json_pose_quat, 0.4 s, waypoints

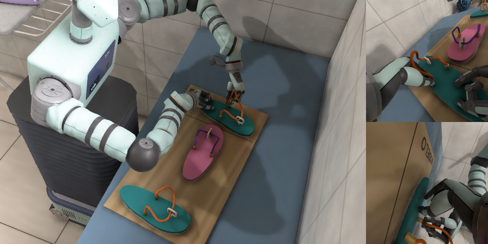R 488 147 832, 74 33 -58, -41 91 0, 12, tips 12 22 104, 12 57 105, 5 37 61. L 551 160 854, -17 -30 -94, -86 52 -1, 0, tips 14 -33 106, 15 -48 107, 6 -37 59. Base. Camera 683 -774 1874, -20 60 -78, 94 35 3
{"right": {"position": [0.488, 0.147, 0.832], "rotation": [0.449, -0.188, 0.868, 0.095], "gripper": 0.012, "thumb": [0.012, 0.022, 0.104], "index": [0.012, 0.057, 0.105], "middle": [0.005, 0.037, 0.061]}, "left": {"position": [0.551, 0.160, 0.854], "rotation": [0.151, 0.483, -0.858, 0.090], "gripper": 0.000, "thumb": [0.014, -0.033, 0.106], "index": [0.015, -0.048, 0.107], "middle": [0.006, -0.037, 0.059]}, "base": [0.000, 0.000, 0.000]}

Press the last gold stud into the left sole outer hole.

{"right": {"position": [0.489, 0.148, 0.830], "rotation": [0.447, -0.187, 0.870, 0.094], "gripper": 0.013, "index": [0.013, 0.058, 0.105]}, "left": {"position": [0.552, 0.160, 0.857], "rotation": [0.151, 0.484, -0.858, 0.086], "thumb": [0.014, -0.047, 0.102], "index": [0.016, -0.033, 0.102], "middle": [0.006, -0.037, 0.058]}}
